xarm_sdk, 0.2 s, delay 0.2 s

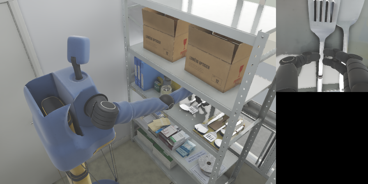R 1091 -172 1017, -8 13 -99, 0 99 14, 5, tips 0 -16 158, 15 12 160, -15 12 160. Base. Camera -280 -1053 2371, 46 64 -62, 80 -60 -3
arm.set_servo_cartesian([1091.2, -171.8, 1017.4, 172.2, -4.3, -179.3])
arm.set_gripper_position(31)
arm.move_thumb(0.0, -16.1, 158.5)
arm.move_index(15.2, 12.0, 160.2)
arm.move_middle(-15.2, 11.8, 160.4)
base.move(0.0, 0.0, 0.0)

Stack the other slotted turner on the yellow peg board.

arm.set_servo_cartesian([1090.8, -171.5, 1026.0, 172.2, -4.3, -179.3])
arm.set_gripper_position(0)
arm.move_thumb(0.0, -6.2, 153.6)
arm.move_index(15.2, 4.3, 156.4)
arm.move_middle(-15.2, 4.2, 156.6)
